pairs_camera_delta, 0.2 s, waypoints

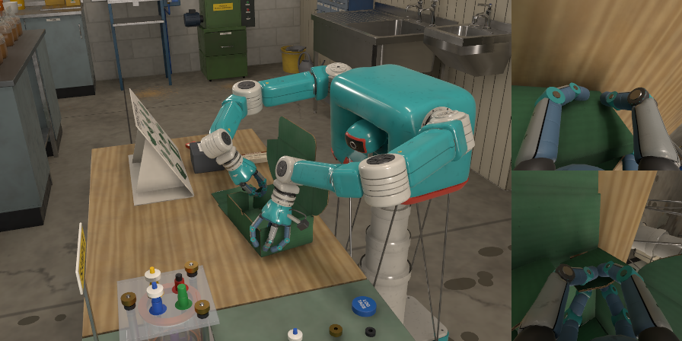R 16 63 1543, 59 65 47, 77 -29 -57, 0, tips 0 -6 120, 9 0 123, 0 6 122, -7 0 122. L 26 196 1334, -32 92 24, -1 25 -97, 17, tips 0 15 119, 21 0 121, 0 -16 120, -23 0 122. Base. Camera 777, -3 -90 -43

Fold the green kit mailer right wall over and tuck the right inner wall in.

R: position x=+0 y=+1 z=+0 rotation rx=-0.6 ry=+0.0 rz=-0.2 thumb thumb_x=-1 thumb_y=+26 thumb_z=-24 index index_x=-39 index_y=+1 index_z=-40 middle middle_x=-2 middle_y=-39 middle_z=-48 ring ring_x=+38 ring_y=+1 ring_z=-43 | L: position x=+0 y=+2 z=+2 rotation rx=+0.1 ry=+0.0 rz=+0.0 grip=-7 thumb thumb_x=+0 thumb_y=-2 thumb_z=+0 index index_x=-11 index_y=+0 index_z=-4 middle middle_x=+0 middle_y=+5 middle_z=-2 ring ring_x=+13 ring_y=+0 ring_z=-5 | base forward=+0 left=+0 turn_left=+0.0
